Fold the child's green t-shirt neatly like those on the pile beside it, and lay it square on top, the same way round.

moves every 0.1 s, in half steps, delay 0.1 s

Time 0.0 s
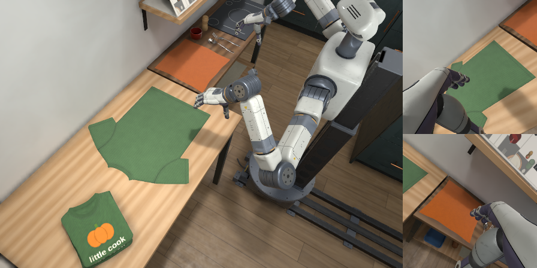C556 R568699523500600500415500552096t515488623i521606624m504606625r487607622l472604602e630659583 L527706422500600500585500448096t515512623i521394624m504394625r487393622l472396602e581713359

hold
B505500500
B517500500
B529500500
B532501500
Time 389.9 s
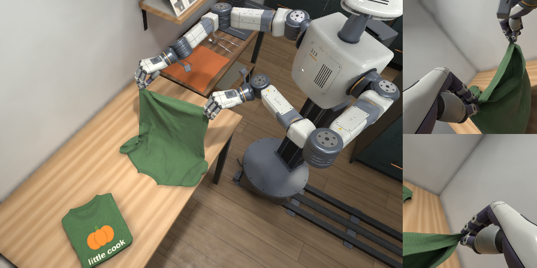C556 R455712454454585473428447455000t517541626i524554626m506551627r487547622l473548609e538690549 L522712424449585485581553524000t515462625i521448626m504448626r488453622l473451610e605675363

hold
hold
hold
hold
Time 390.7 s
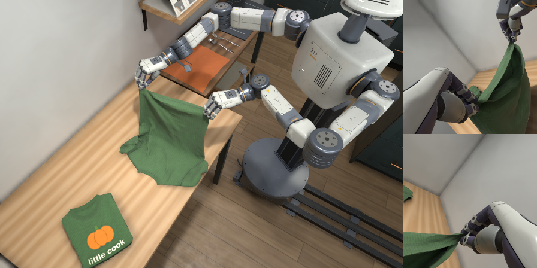C556 R455712454454585473428447455000t517541626i524554626m506551627r487547622l473548609e538690549 L522712424449585485581553524000t515462625i521448626m504448626r488453622l473451610e605675363

hold
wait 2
R501500496 L500500498 B500500499
R501500492 L501500494500498500500 B500500497
R502500486500498500500 L504500489 B500500495
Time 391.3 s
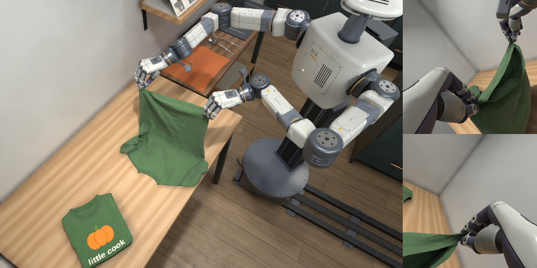C556 R456712453454585473428447456000t517541626i524554626m506551627r487547622l473548609e538690549 L522712424449585485581553524000t515462625i521448626m504448626r488453622l473451610e605675363

R503500479500496500500 L506500487500496500500 B500500493
R504500473500496500500 L507500483500496500500 B500500491
R503500467500496500500 L509500478500494500500 B500500489
R504500461500494500500 L510500474500494500500 B500500487
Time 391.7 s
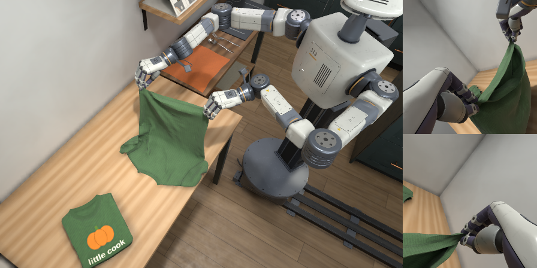C556 R455712453454585473428447456000t517541626i524554626m506551627r487547622l473548609e538690549 L522712424449585485581553525000t515462625i521448626m504448626r488453622l473451610e604675362

R507500456500492500500 L513500469500494498500 B500500485
R508500450500492500500 L515500467500494498500e517496479 B500500483
R507500446500492500500 L514500465500492500500e517496481 B500500481
R509500442498492500500 L516500461500492500500e519498481 B500500479
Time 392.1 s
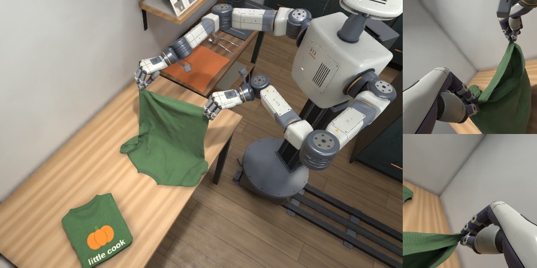C556 R456712453455585472428447455000t517541626i524554626m506551627r487547622l473548609e539691548 L522712424450585485581553524000t515462625i521448626m504448626r488453622l473451610e601675361

R508500440498492500500 L517500459500490500500e522496476 B500500479
R510500436500492500500 L517500457500490500500e524496474 B500500478
R509498434500490500500 L519500456500490500500e523500478 B500500477
R509500432500490500500 L519500456500490500500e524502474 B500500476
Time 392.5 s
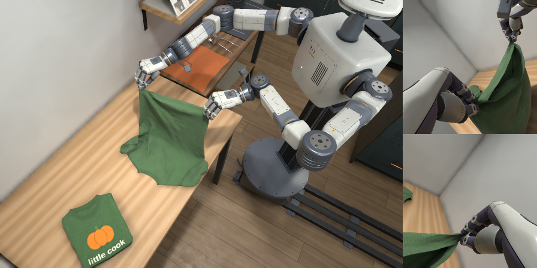C556 R455712453454585472428447456000t517541626i524554626m506551627r487547622l473548609e541691547 L522712424449585485581553525000t515462625i521448626m504448626r488453622l473451610e598674360

R509500432500490500500 L519500456500490500500e526496473 B500500476
R511500431500490500500 L519500454500490500500 B500500476
R511500431500490500500 L519500454500490500500 B500500476
R509500432500490500500 L519500454500490500500 B500500477
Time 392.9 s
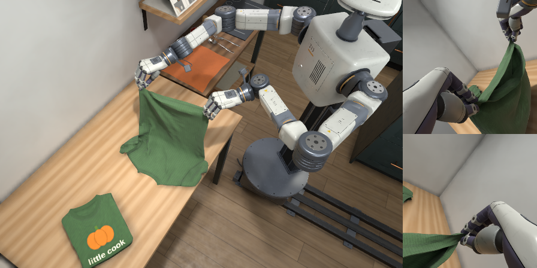C556 R455712453454585472428447456000t517541626i524554626m506551627r487547622l473548609e543691545 L522712424449585485581553525000t515462625i521448626m504448626r488453622l473451610e595674359

R509498434500490500500 L519500456500490500500 B500500477
R510498436500492500500 L519500458500490500500 B500500478
R508500440500492500500 L518500461500492500500e522494476 B500500479
R507500444500492500500e493504457 L516500463500492498500 B500500480
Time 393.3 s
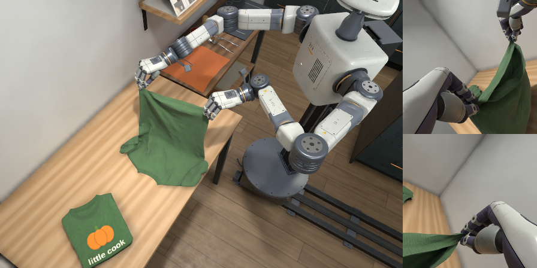C556 R455712453454585472428447456000t517541626i524554626m506551627r487547622l473548609e546690543 L522712424449585485581553525000t515462625i521448626m504448626r488453622l473451610e592675358

R508500448500492500500 L514498465500492498500 B500500481
R506502452500492500500 L513500469500494500500 B500500483
R505500457500494500500 L511498472498494500500 B500500485
R506500461500496500500 L510500474500494500500 B500500487
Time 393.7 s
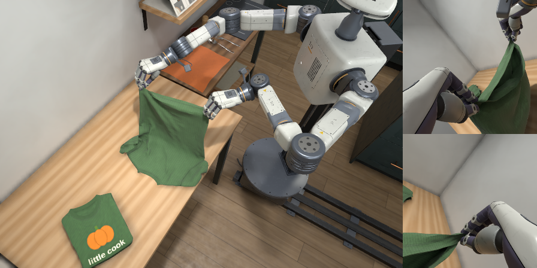C556 R455712454455585472428447455000t517541626i524554626m506551627r487547622l473548609e548690541 L522712424449585485581553525000t515462625i521448626m504448626r488453622l473451610e590675357

R505498469500496500500 L509500478500496500500 B500500489
R504498475500496500500 L507500483500496500500 B500500491
R501500482 L504500489 B500500494
R502500488500498500500 L503500493500498500500e504492497 B500500496
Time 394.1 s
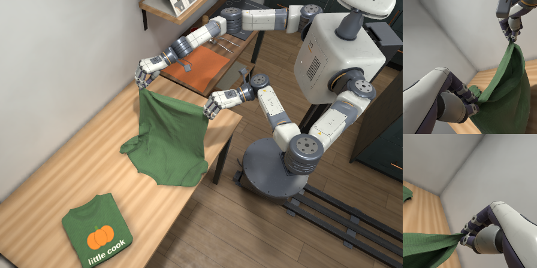C556 R455712454455585472428447456000t517541626i524554626m506551627r487547622l473548609e549690540 L522712424449585485581553524000t515462625i521448626m504448626r488453622l473451610e589675357

L501500496
hold
R500500500
hold
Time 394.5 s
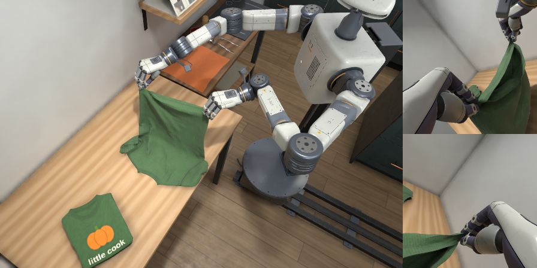C556 R455712453455585472428447456000t517541626i524554626m506551627r487547622l473548609e549690540 L522712424449585485581553525000t515462625i521448626m504448626r488453622l473451610e588674357

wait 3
R500498500
Re498504500 L500498500e500504500
Re498508500 Le502508500
Re498512500 Le502512498
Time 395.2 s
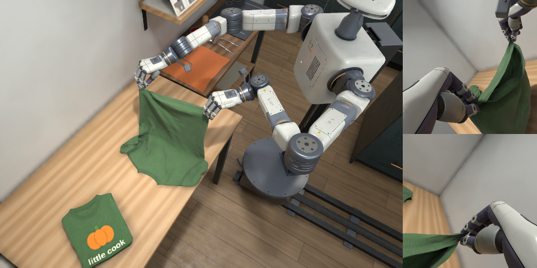C556 R455712453455585472428447456000t517541626i524554626m506551627r487547622l473548609e549690540 L522712424449585485581553525000t515462625i521448626m504448626r488453622l473451610e588674357

Re498512500 Le502514498
Re498514500 Le502516500
Re496514501 Le502516500
Re496516501 Le504518499
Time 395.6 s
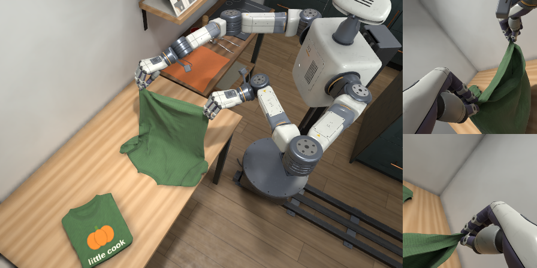C556 R455712453455585472428447456000t517541626i524554626m506551627r487547622l473548609e548693540 L522712424449585485581553525000t515462625i521448626m504448626r488453622l473451610e589678357

Re498520498 Le504522499
Re498518498 Le504520499
Re498518498 Le504520499
Re497522496 Le504524501
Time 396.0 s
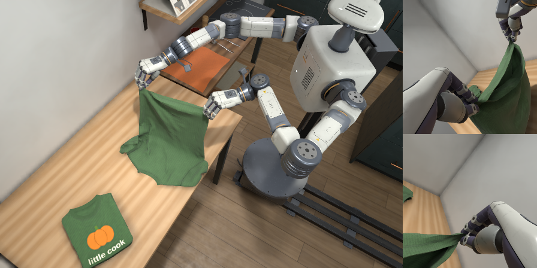C556 R455712453455585472428447456000t517541626i524554626m506551627r487547622l473548609e548696540 L522712424449585485581553525000t515462625i521448626m504448626r488453622l473451610e590681357

Re499522496 Le504524501
Re499520496 Le502522502
Re499516496 L500500500e502518502
Re499514496 Le502514502
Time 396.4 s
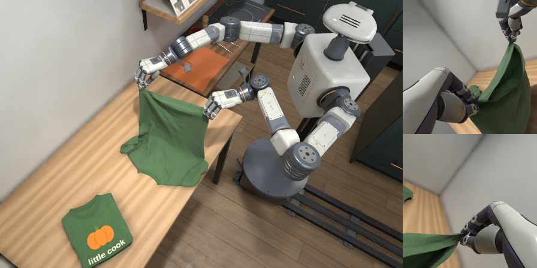C556 R455712453455585472428447456000t517541626i524554626m506551627r487547622l473548609e548701539 L522712424449585485581553525000t515462625i521448626m504448626r488453622l473451610e590687357

Re500512498 Le502512502
R500502500
R500502500
hold
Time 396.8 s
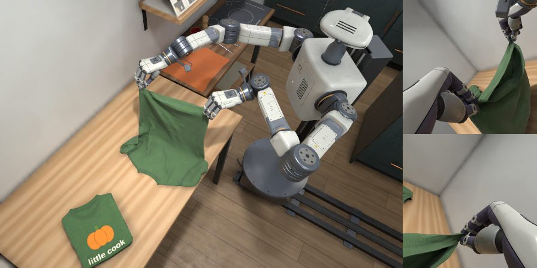C556 R455712453455585472428447456000t517541626i524554626m506551627r487547622l473548609e548703539 L522712424450585485581553525000t515462625i521448626m504448626r488453622l473451610e591688357

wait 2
L500502500
hold
R503502504 L502504502
R506510509 L504510510
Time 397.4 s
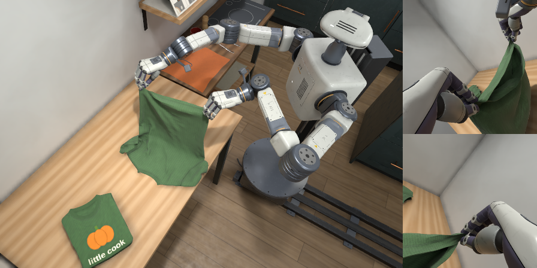C556 R455712453455585472428447456000t517541626i524554626m506551627r487547622l473548609e548703539 L522712424449585485581553525000t515462625i521448626m504448626r488453622l473451610e591688357

R507516517502502498500 L507516517500500498500
R508520521 L510520521500502498500
R510522523 L510522521502502498500
R512524524500500498500 L512524522502502498500
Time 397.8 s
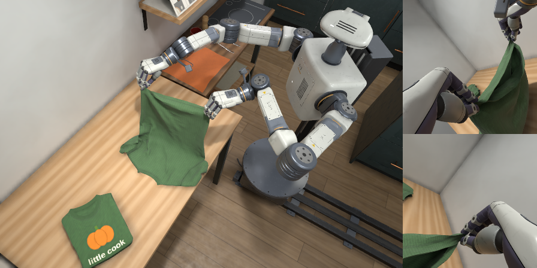C556 R457715457455585473427448456000t517541626i524554626m506551627r487547622l473548609e548705544 L524715427450585485582552524000t515462625i521448626m504448626r488453622l473451610e588690359

R511526527502502498500 L513526526501502496500
R513528528501502496500 L513528528
R513530530501502496500 L513530530499500496500
R514532534501502496500 L513532530499502496500
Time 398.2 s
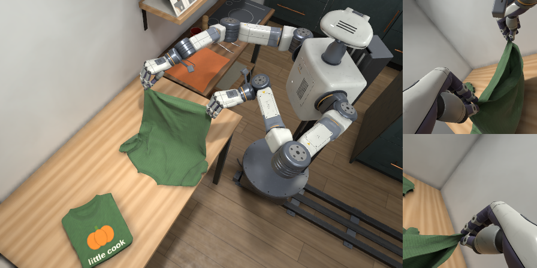C556 R460721462457586474425450456000t517541626i524554626m506551627r487547622l473548609e550708550 L526721432452587486583550524000t515462625i521448626m504448626r488453622l473451610e584692363

R516532534502502498500 L515532532
R516532538502502498500 L516534536501502496500
R516534538501502496500 L516532538e475510531
R517534540503502495500 L517534540501502496500e475508535
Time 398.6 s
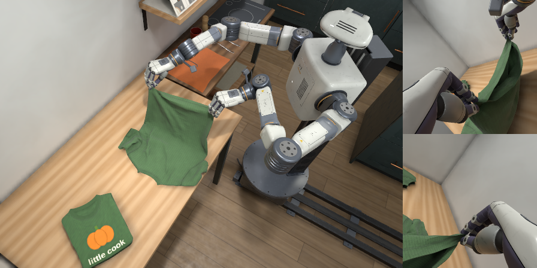C556 R463727469458587476424451457000t517541626i524554626m506551627r487547622l473548609e552711556 L529727438453588487585548523000t515462625i521448626m504448626r488453622l473451610e580694367

R519536541503502495500 L519534539501502496500
R519534543501502496500 L521536541501502496500
R520534545501504496500 L521534543501502496500
R520532547 L520534545501502496500
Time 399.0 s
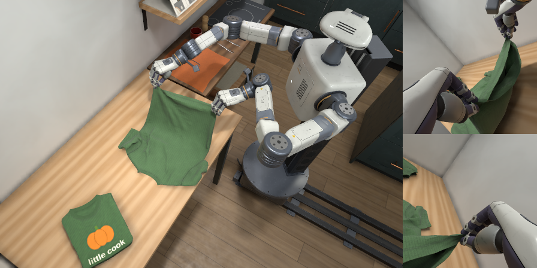C556 R467735478460589478422454458000t517541626i524554626m506551627r487547622l473548609e556715566 L534735448456589489586546522000t515462625i521448626m504448626r488453622l473451610e574698377

R520534549503502495500 L520534547501502496500e474510551
R520534549503502495500 L520534547501502496500e477486555
R520534547501502496500 L520532547501502496500e479468556
R522534547501502496500 L520532545499502496500e481474554
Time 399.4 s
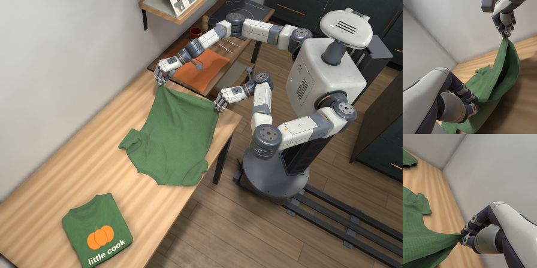C556 R471741487462590480420457458000t517541626i524554626m506551627r487547622l473548609e560716572 L537741456458590490588543521000t515462625i521448626m504448626r488453622l473451610e570699384

R520530545501504496500 L520532545501502496500e482498550
R517536544503504495500 L519534541501502496500
R517536540 L516536538501502496500
R514538536501502496500 L516538534501502496500
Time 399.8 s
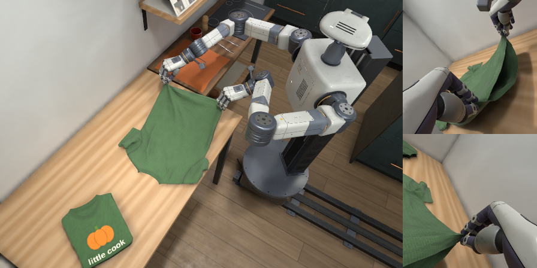C556 R475748497464591482418459460000t517541626i524554626m506551627r487547622l473548609e565719580 L542748465460591491589541520000t515462625i521448626m504448626r488453622l473451610e566697395

R513540532501502496500 L513540530501502496500
R511542527501502496500 L510542525499502496500
R510544521502502498500 L509544519501502496500
R507542517502502498500 L509542515502502498500e497520517
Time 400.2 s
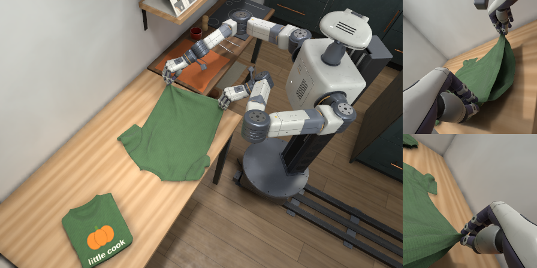C556 R478757504466593483416462461000t517541626i524554626m506550627r487547622l473548609e570722585 L545757472463593492591538519000t515462625i521448626m504448626r488453622l473451610e564705403

R506542513502502498500 L506542513502502498500
R504538512502502498500 L504540512
R504538510502502498500 L503538508500502498500
R501536508502502498500 L503534506499502496500
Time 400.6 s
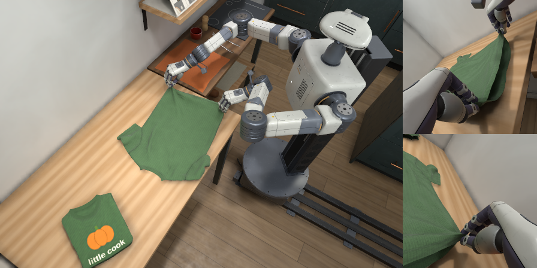C556 R480765507467593485415464461000t517541626i524554626m506550627r487547622l473548609e571724586 L546765475464593493591536519000t515462625i521448626m504448626r488453622l473451610e564709406

R503534506502502498500 L503532504
R501528504502502498500 L501530504502502498500
R501522504 L501524504
R500514502 L500512500
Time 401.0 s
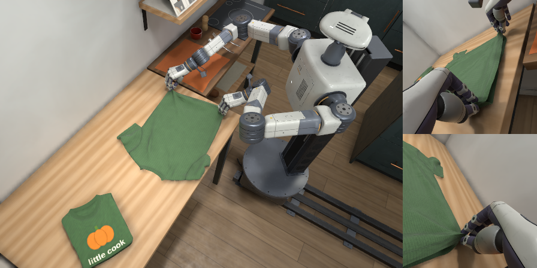C556 R480772508468594486414466462000t517541626i524554626m506550627r487547622l473548609e572727585 L546772476466594494592534517000t515462625i521448626m504448626r488453622l473451610e564714407

hold
hold
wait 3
Lt503472488i498516494m501507496r500497501l499497500
L500498502t501492496i500500499m500494499r499486502l497488501
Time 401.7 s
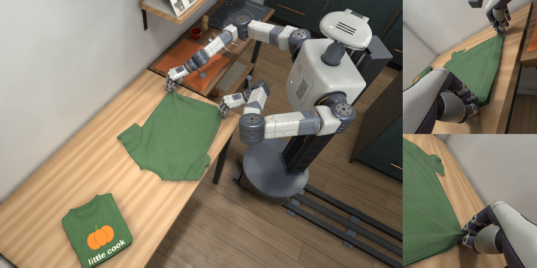C556 R480773508469594486414466462000t517541626i524554626m506550627r487547622l473548609e572727585 L546773476466594494592534517000t515462625i521448626m504448626r488453622l473451609e564714407

Lt500513499i501485501m500480501r499477501l498478501e499490504
Lt501520500i502481500m500483500r500478500l500479500
Lt500523500i501481499m500488499r501488499
Lt500511500m500492499r501492499l501492499
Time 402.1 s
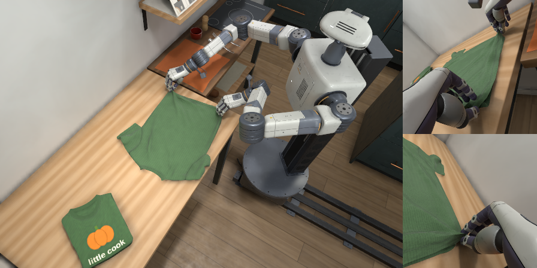C556 R480773508468594486414466462000t517541626i524554626m506550627r487547622l473548609e572727585 L546773476466594494592534517029t515475625i521432627m504431626r487430623l471429610e564713407

Ll501495499
hold
Lt500499500m500499500
hold
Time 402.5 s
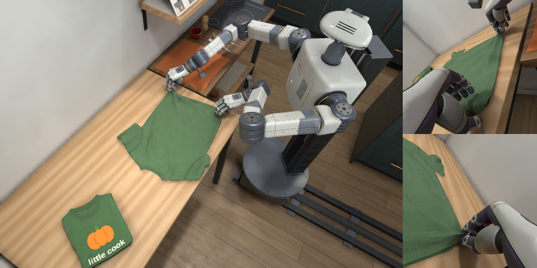C556 R480773508469594486414466462000t517541626i524554626m506550627r487547622l473548609e572727585 L546773476466594494592534517042t515482624i521425626m504425626r488424622l472423609e564713407

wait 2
L500498502
hold
L502498502
L502498500
L500498500
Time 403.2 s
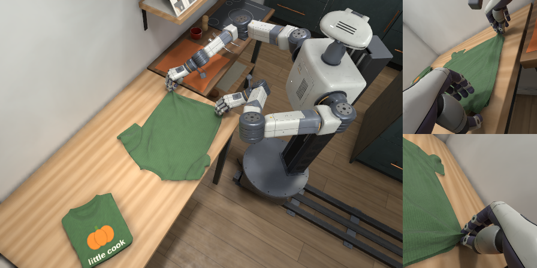C556 R480773508469594486414466462000t517541626i524554626m506550627r487547622l473548609e572727585 L547773476466594494592534517042t515481624i521425626m504425626r488424622l472423609e564713407

L500498500
L500498502
hold
hold
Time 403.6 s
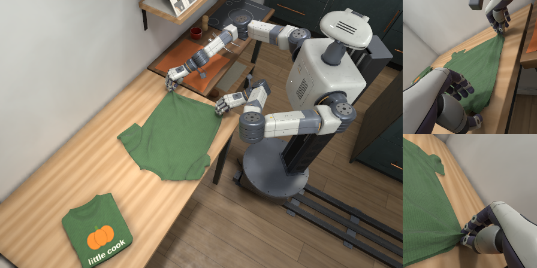C556 R480773508469594486414466462000t517541626i524554626m506550627r487547622l473548609e572727585 L547772476466594494592534517042t515481624i521425626m504425626r488424622l472423609e564713407

L500498500
L502484502500502498500
L505468503500504498500
L505458503499506496500
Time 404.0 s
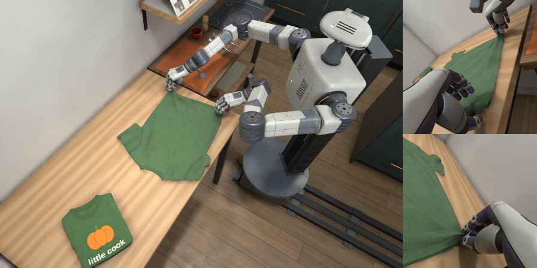C556 R480773508469594486414466462000t517541626i524554626m506550627r487547622l473548609e572727585 L547770477467594494593534516042t515481624i521425626m504425626r488424622l472423609e564712407

L507454503499508496500
Re500500500 L506450499499508496500e501464484
L503448495499510496500e505460481
L501444492499510494500e507458470
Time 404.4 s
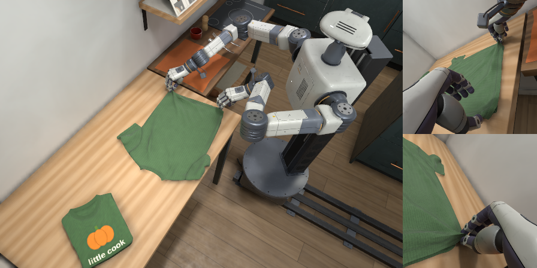C556 R480773508469594486414466462000t517541626i524554626m506550627r487547622l473548609e572727585 L548760477469595495594532511042t515481624i521425626m504425626r488424622l472423609e564706405

Re500500500 L497442484499510494500e510460462
L494442477499512494500e514464453
R500496498 L489440469499512494500e519462444
L487446460499512494500e527462429
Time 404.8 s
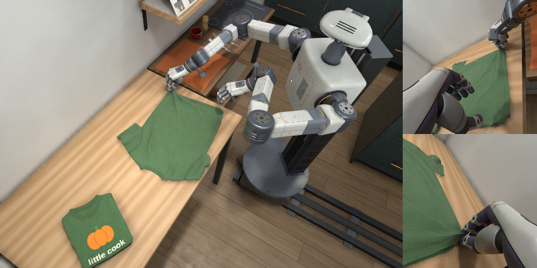C556 R480773508468594486414466462000t517541626i524554626m506550627r487547622l473548609e572727585 L547747473473596497596527502042t515481624i521425626m504425626r488424622l472423609e567696394

L482444452499512494500
L479442445499512494500
L475444437499514494500
L470446430499514494500
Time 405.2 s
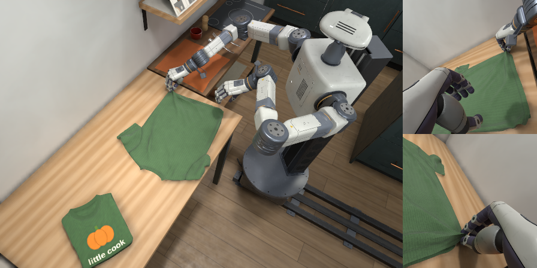C556 R480773508469594486414466462000t517541626i524554626m506550627r487547622l473548609e572727585 L544737463476597498597523495042t515481624i521425626m504425626r488424622l472423609e572691382

L465448427499514494500
L463450423499514492500
L461452421499514492500e565492426
L458454420499514494500e561494439
